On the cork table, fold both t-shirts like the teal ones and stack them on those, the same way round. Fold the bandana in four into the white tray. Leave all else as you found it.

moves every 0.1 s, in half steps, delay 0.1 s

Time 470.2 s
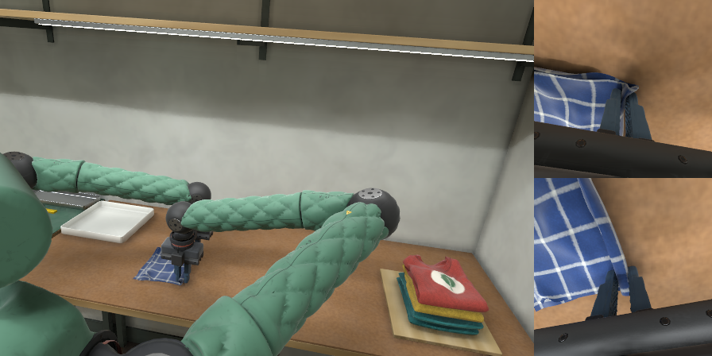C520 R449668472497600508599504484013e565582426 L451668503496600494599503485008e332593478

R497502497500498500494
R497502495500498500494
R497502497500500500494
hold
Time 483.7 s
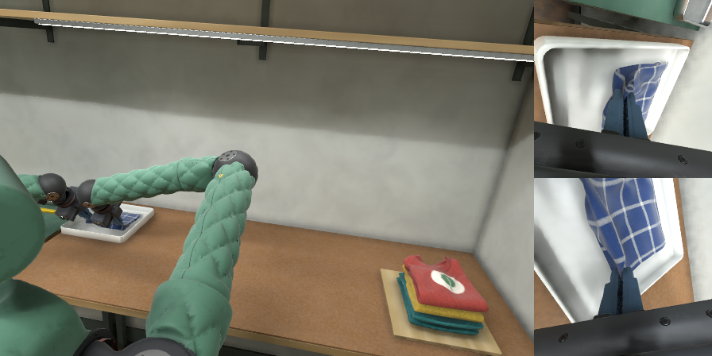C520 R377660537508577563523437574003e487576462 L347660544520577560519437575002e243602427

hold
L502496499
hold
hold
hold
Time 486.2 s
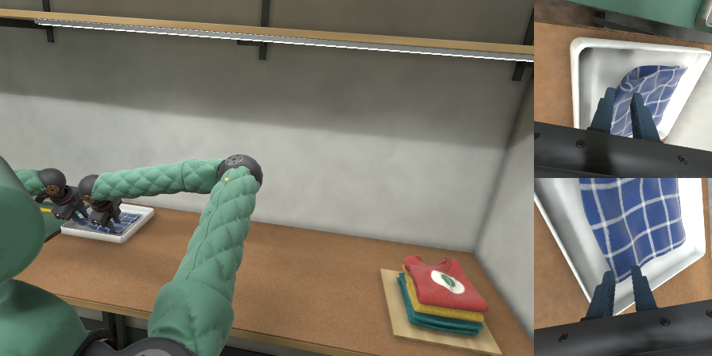C520 R377659531504587549524452584022e490579463 L346660538517587546520451585021e244599427

R501472486483496504500e500506502 L500470484483498504500
R503462488485498503500 L499460487485498505500
R502456490487498503500 L496456489485498505500
R502456492487498503500 L496456489487498503500
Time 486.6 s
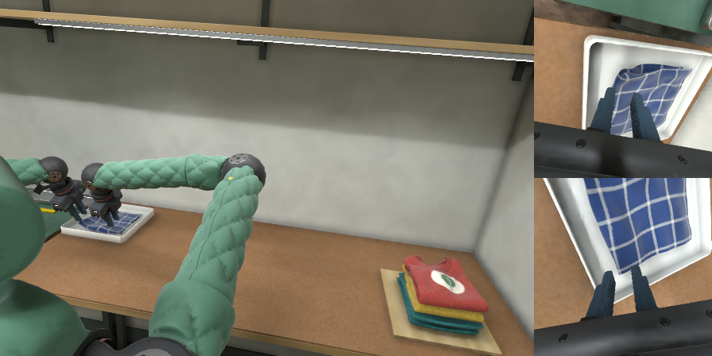C520 R376653529501593538523463590022e492578462 L346653535514593535520462591021e245596429

R505454495487498503500 L497454495489498502500
R506452501489496502500 L498452501489498502500e517482516
R507448504491496502500 L499450504489498502500e524476522
R507454504491498502500 L500452502491498502500
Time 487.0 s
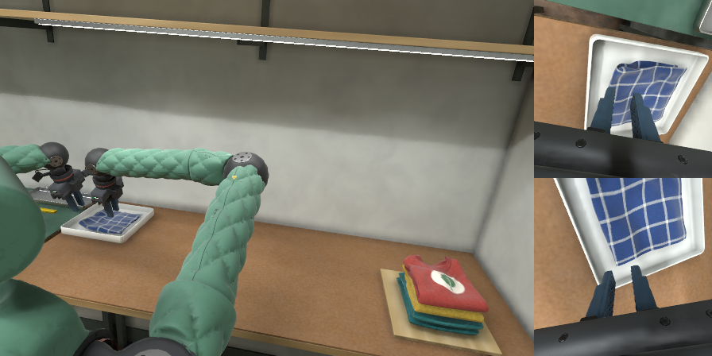C520 R377644529498595530521471593022e494577461 L345644535512595527519471594021e247592430

R506468501 L500468500
hold
hold
hold
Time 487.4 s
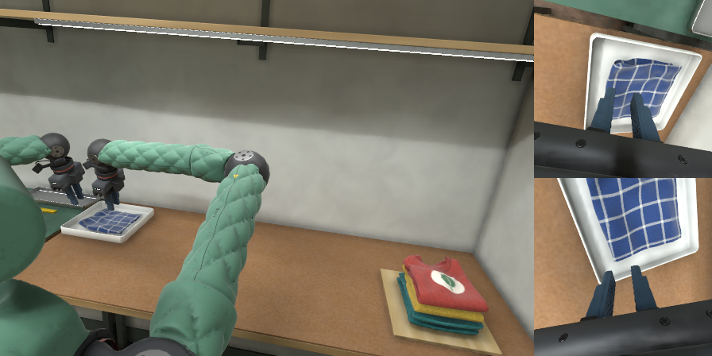C520 R378639529497596527521474594022e494575461 L344639535512596525519474595021e249589431

R523492483498500500500e511502498 L501510502495498503500
R543486467496502499500e530496493 L503526507490498506500
R553484459494502501500e541498491 L504532509488498505500
R549486458492502500500 L504532511486496505500
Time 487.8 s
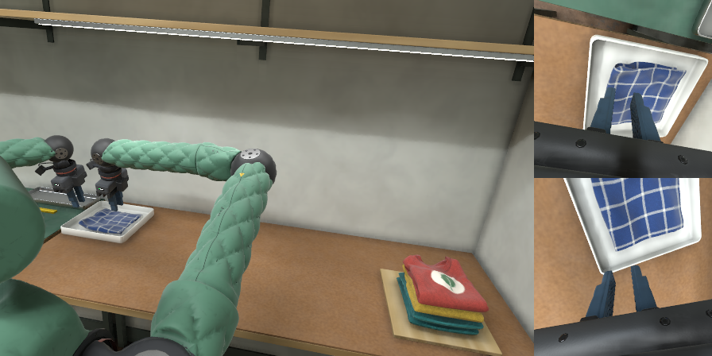C520 R383638525498597525522476595022e499574459 L345643536509598520518478596021e251589434

R548486460492502498500 L502532511486496505500
R549486458494502499500 L502532511488496505500
R547484458494502499500 L500530510488496505500
R549484458494504501500e538500488 L502530509488496505500
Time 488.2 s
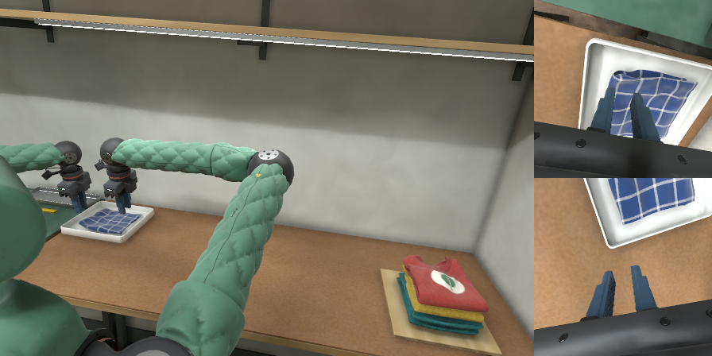C520 R393636517499598520523480595022e509572456 L344651539505599511516488598021e255590439

R546488460494504501500e536500488 L503524505491498504500
R544490461494504499500e531502489 L502518500495500503500
R542490461494504499500e531504489 L500514498498500501500
R542488461494504499500 L500514498498500501500
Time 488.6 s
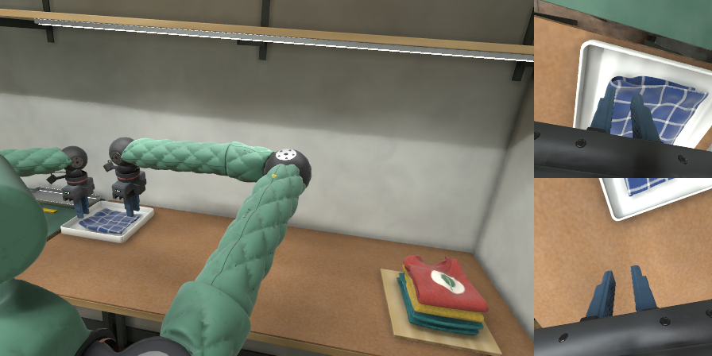C520 R403634508500599516525484595022e519570452 L345657540502600505515495599021e259591443

R544488461494506499500 L502516500498500501500
R544490461494506501500 L502516500497500503500
R542492461494504501500 L502516499495500503500e517506516
R544490461494504499500 L502514499e517504516
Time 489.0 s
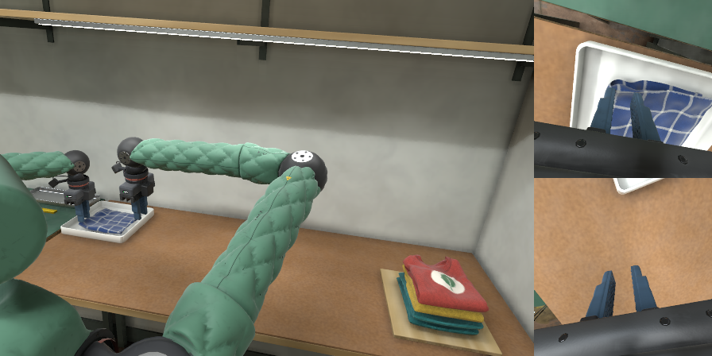C520 R412632501500599512529488595022e528569448 L345661541501600503515497599021e260593444

R542490461494504499500 L502514499498500501500
R540490462496504499500 L500514498498500501500
R526494475496504499500
R511496490498502500500
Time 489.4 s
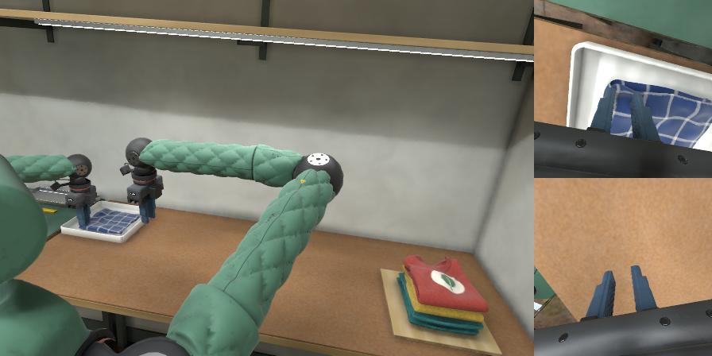C520 R420631493501600509532491594022e537569443 L345664541500600500515500599021e261593445

hold
L500498498
hold
L502498499
L502502499
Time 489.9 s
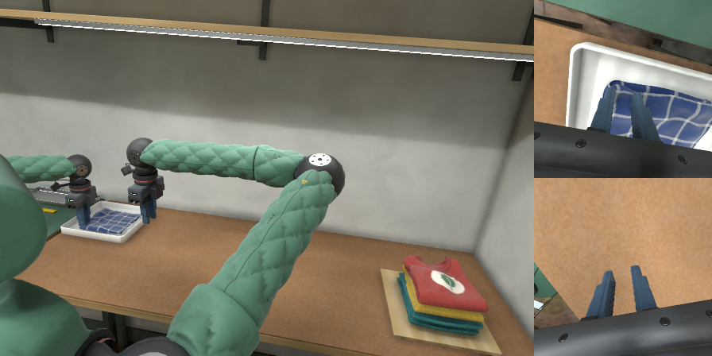C520 R420631493501600509532491594022e537569442 L345664541500600500515500599021e261593446

L500506498
L500506498
L500508498
L500508498
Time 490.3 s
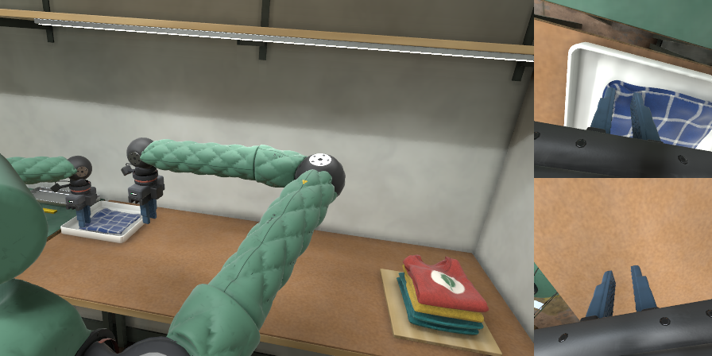C520 R420631493501600509532491594022e537569442 L345666541500600500515500599021e262594446

L500506498
hold
hold
L502486499
L502472499
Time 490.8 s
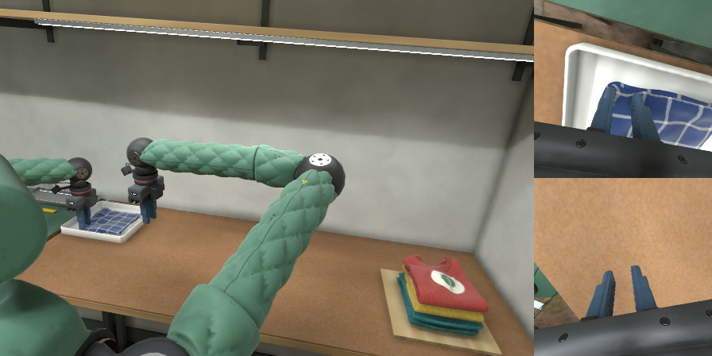C520 R420631493501600509532491594022e537569443 L345667541500600500515500599022e262595446

L500464498
L501462496
L503460497e511488507
Re493502504 L503460497e511486507
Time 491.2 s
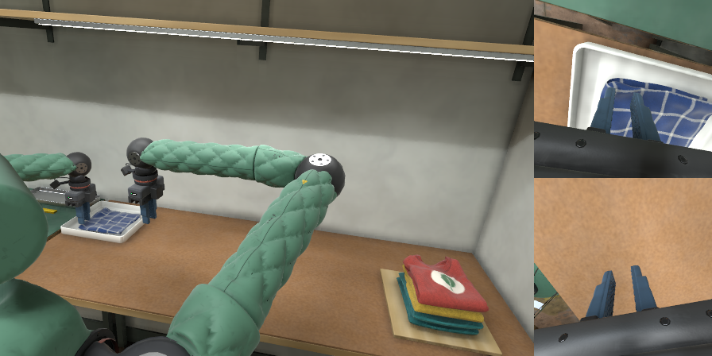C520 R420631493501600509532491594022e537569443 L345661541500600500515500599021e261593445

L503452486506500499500e499486496
L504444474513500499500e484488482
L503436468517500498500e475490474
L504436466517500498500e477488474
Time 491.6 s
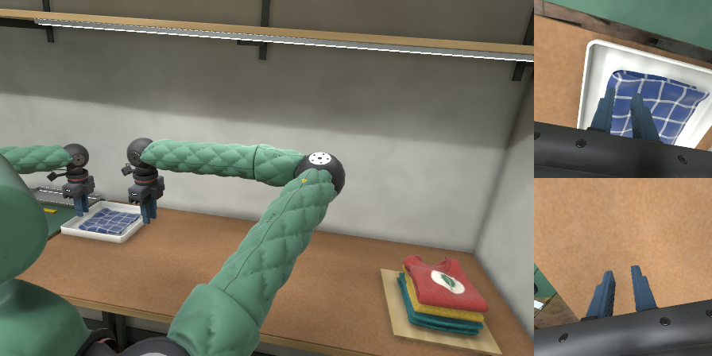C520 R420631493501600509532491594022e537568442 L345652538501600505515495599021e259589442

L505438468517500498500e479488475
L507438469517500496500e479490475
L505438470517500496500e479492475
L503440470517500498500e483492477
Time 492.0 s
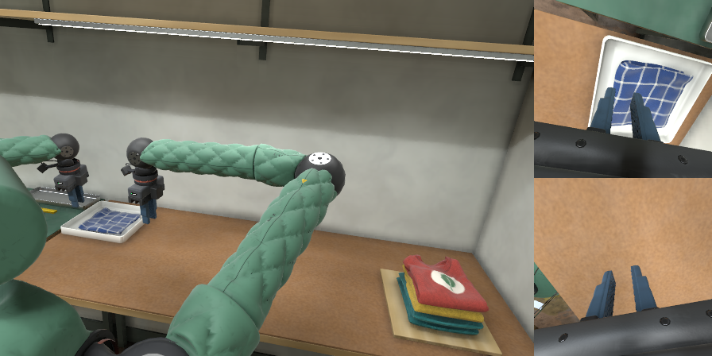C520 R420631493501600509532491594022e537568442 L346640532503598518515482597021e253586434

L503462480
L504486491
L502496499500500500500
hold
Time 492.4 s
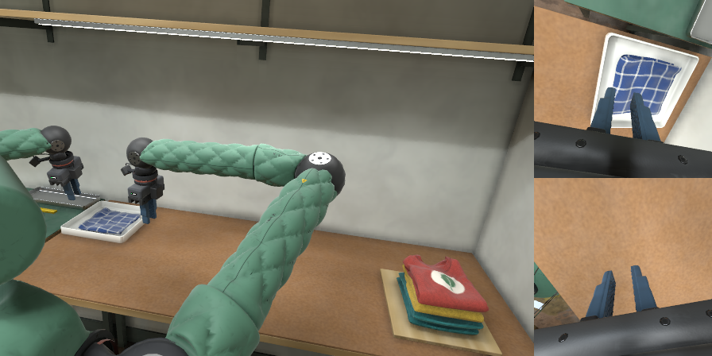C520 R420630493501600509532491594022e537568442 L346632528504597525514474596021e249584430

hold
L503496497
L503496497
L505496497
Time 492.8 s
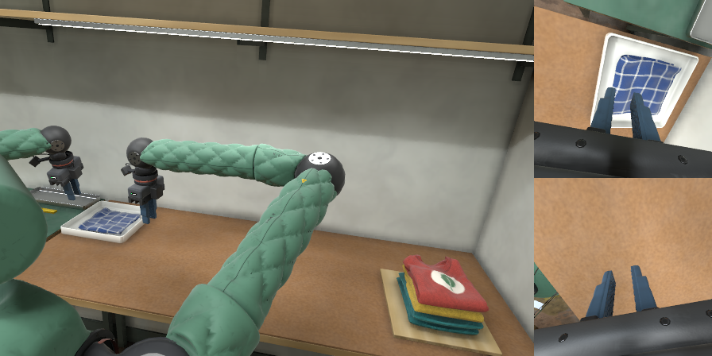C520 R420631493501600509532491594022e537568442 L346632528504597525514474596021e249584430

L503496497
hold
hold
hold
R528492478498500500540 L514490468497502497540
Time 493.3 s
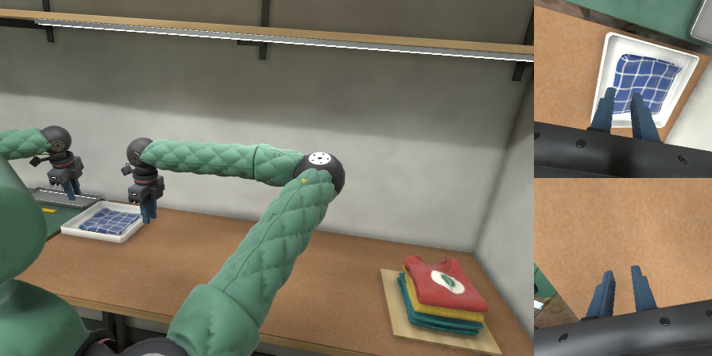C520 R420631493501600509532491594022e537568442 L346632528504597525514474596021e249584430

R555486459498500501540 L525484438491502494540
R569482451498500501540 L529478422489502493540e492498490
R569482452496500501530 L529478422490500491539e494498490
R566484454 L528482424490500491500e492500490
